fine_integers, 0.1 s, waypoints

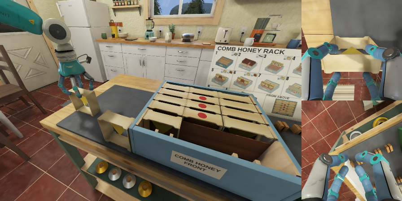R 316 -424 213, 2 -2 -100, 92 38 1, 22, tips 0 -18 123, 18 0 123, 0 18 123, -18 0 123. L 380 505 123, -1 0 -100, 79 -62 0, 68, tips 0 41 123, 41 0 123, 0 -41 123, -41 0 123. Base. Head 28 34. Camera 154 42 358, 73 39 -56, 48 -88 0
31635,-42372,21284,17322,25901,-102,2224,0,-1774,12322,1796,0,12291,0,1790,12324,-1804,0,12346,37955,50455,12268,-28260,-13721,173,6797,0,4069,12319,4070,0,12310,0,-4067,12293,-4080,0,12328,0,0,0,4964,5993

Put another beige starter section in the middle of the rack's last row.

31650,-42343,21289,17304,25883,-264,2206,0,-1846,12281,1862,0,12276,0,1781,12328,-1795,0,12354,37981,50450,12329,-28262,-13574,65,6389,0,3669,12319,3670,0,12310,0,-3667,12293,-3680,0,12328,75,3,0,5075,5993
